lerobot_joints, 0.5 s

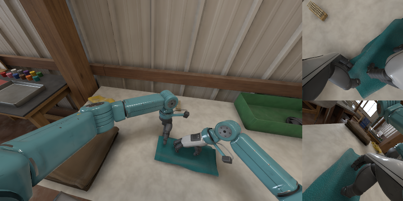R joints 44 25 -50 93 71 -74 -49, 431 -56 31, 0 0 -100, -7 100 0, 67, tips 15 6 124, 21 88 125, 4 88 125. L joints 68 11 -74 65 70 -93 56, 450 51 38, -74 -7 -67, -66 -6 75, 22, tips 15 -28 124, 21 -65 125, 4 -65 125. Torso joints 317. Base. Head 18 42. Camera 144 26 580, 71 23 -67, 31 -95 0
{"right_j1.pos": 43.7, "right_j2.pos": 24.8, "right_j3.pos": -50.1, "right_j4.pos": 92.7, "right_j5.pos": 70.6, "right_j6.pos": -74.3, "right_j7.pos": -49.1, "right_grip.pos": 70, "right_thumb_x.pos": 14.7, "right_thumb_y.pos": 6.0, "right_thumb_z.pos": 124.4, "right_index_x.pos": 21.3, "right_index_y.pos": 88.1, "right_index_z.pos": 125.1, "right_middle_x.pos": 4.0, "right_middle_y.pos": 88.4, "right_middle_z.pos": 125.2, "left_j1.pos": 67.9, "left_j2.pos": 11.2, "left_j3.pos": -74.1, "left_j4.pos": 65.0, "left_j5.pos": 69.8, "left_j6.pos": -92.6, "left_j7.pos": 55.8, "left_grip.pos": 23, "left_thumb_x.pos": 15.1, "left_thumb_y.pos": -28.4, "left_thumb_z.pos": 124.5, "left_index_x.pos": 21.0, "left_index_y.pos": -65.2, "left_index_z.pos": 125.3, "left_middle_x.pos": 4.2, "left_middle_y.pos": -64.9, "left_middle_z.pos": 125.3, "t1.pos": 317.3, "forward.pos": 0.0, "left.pos": 0.0, "turn_left.pos": 0.0, "pan.pos": 18.0, "tilt.pos": 42.0}

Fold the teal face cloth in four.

{"right_j1.pos": 43.4, "right_j2.pos": 24.5, "right_j3.pos": -50.3, "right_j4.pos": 92.0, "right_j5.pos": 70.4, "right_j6.pos": -73.7, "right_j7.pos": -49.8, "right_grip.pos": 71, "right_thumb_x.pos": 14.8, "right_thumb_y.pos": 5.7, "right_thumb_z.pos": 124.3, "right_index_x.pos": 21.2, "right_index_y.pos": 87.8, "right_index_z.pos": 125.0, "right_middle_x.pos": 4.1, "right_middle_y.pos": 88.0, "right_middle_z.pos": 125.1, "left_j1.pos": 67.9, "left_j2.pos": 11.2, "left_j3.pos": -74.1, "left_j4.pos": 65.0, "left_j5.pos": 69.9, "left_j6.pos": -92.6, "left_j7.pos": 55.8, "left_grip.pos": 23, "left_thumb_x.pos": 15.3, "left_thumb_y.pos": -28.5, "left_thumb_z.pos": 124.5, "left_index_x.pos": 21.0, "left_index_y.pos": -65.3, "left_index_z.pos": 125.5, "left_middle_x.pos": 4.2, "left_middle_y.pos": -64.9, "left_middle_z.pos": 125.3, "t1.pos": 317.3, "forward.pos": 0.0, "left.pos": 0.0, "turn_left.pos": 0.0, "pan.pos": 17.9, "tilt.pos": 42.1}
